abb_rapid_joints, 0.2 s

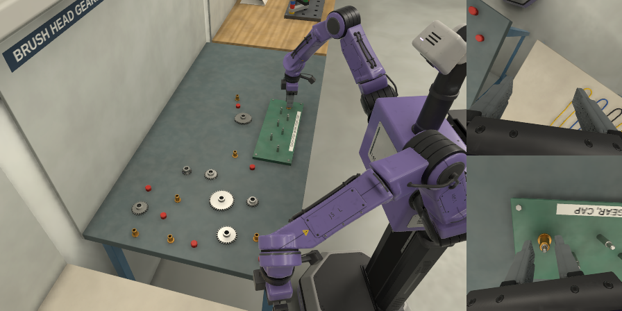R joints 155 35 -52 103 12 -41 -46, 285 -622 49, 0 0 -100, 9 100 0, 34. L joints 155 2 -17 92 27 -75 6, 515 365 240, 0 0 -100, -7 100 0, 94. Torso joints 766. Base. Camera 617 713 1063, -4 -70 -71, -100 6 -1
T_ROB_R: MoveAbsJ [154.9,35.2,-52.4,102.9,12.4,-40.5,-45.8], vmax, fine, tool0;
T_ROB_R: g_MoveTo 33.8;
T_ROB_L: MoveAbsJ [155.0,2.0,-17.3,92.0,27.2,-75.0,6.0], vmax, fine, tool0;
T_ROB_L: g_MoveTo 94.0;
Set_torso [765.6];
Set_base [0.0,0.0,0.0];

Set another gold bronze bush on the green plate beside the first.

T_ROB_R: MoveAbsJ [157.1,32.7,-53.0,101.6,14.2,-45.0,-43.4], vmax, fine, tool0;
